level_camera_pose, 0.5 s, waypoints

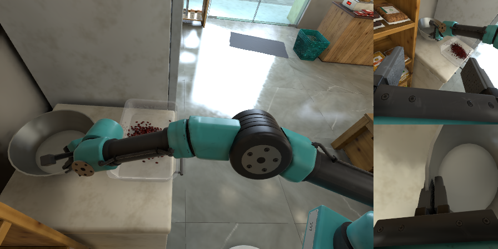R -303 568 282, -67 74 -10, -59 -44 67, 3. L -9 273 -127, -61 16 78, 78 -8 62, 94. Camera 656, 8 76 65, 99 -10 0
R424642320433574490441456567003 L498568218439516578578492562094

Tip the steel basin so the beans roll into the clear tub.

R424648319433573490441455567000
